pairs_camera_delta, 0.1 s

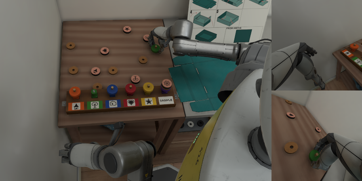R 100 -216 1210, -8 50 86, -60 -72 36, 40, tips 14 20 134, 25 77 136, 7 77 135, -11 44 71. L -164 190 796, -10 18 98, 99 1 10, 104, tips 9 10 133, 25 -112 135, 6 -113 135, -11 -113 131. Base. Camera 1718, 7 -51 -86

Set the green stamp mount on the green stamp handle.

R: position x=-20 y=+12 z=-26 rotation rx=+0.6 ry=-4.8 rz=-8.2 grip=-16 thumb thumb_x=+1 thumb_y=+15 thumb_z=-3 index index_x=-1 index_y=-8 index_z=-2 middle middle_x=+0 middle_y=-8 middle_z=-2 ring ring_x=+0 ring_y=+0 ring_z=-3 | L: position x=+0 y=+0 z=+0 | base forward=+0 left=+0 turn_left=+0.0
